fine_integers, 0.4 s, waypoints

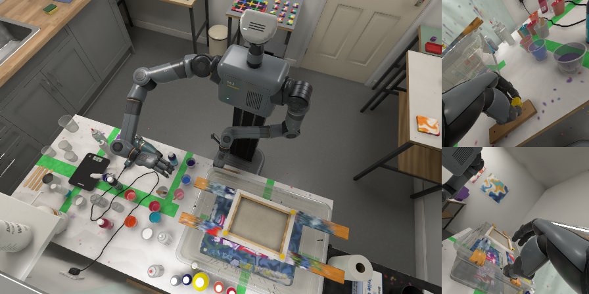R 539 -203 366, 0 63 -77, 1 77 63, 55, tips 17 11 124, 27 82 125, 6 83 125, -16 82 121. L 308 -47 60, 0 0 -100, -100 -7 0, 0, tips 16 -37 122, 25 -62 125, 6 -46 122, -13 -41 58. Base. Camera 804 178 1365, -42 -18 -89, -41 91 1
53908,-20278,36571,153,29584,10553,5472,1655,1111,12373,2675,8205,12505,560,8261,12486,-1572,8197,12115,30799,-4713,6001,-22964,21419,36,44,1626,-3688,12212,2482,-6157,12476,560,-4607,12177,-1338,-4110,5756,0,0,0

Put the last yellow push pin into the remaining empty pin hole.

53920,-20263,36569,153,29585,10551,5470,1652,1059,12365,2641,8194,12504,560,8275,12478,-1573,8198,12115,30853,-3908,9520,-23083,21533,265,0,2065,-5698,11405,2380,-4489,11872,560,-4308,12074,-1336,-4190,5668,0,0,2
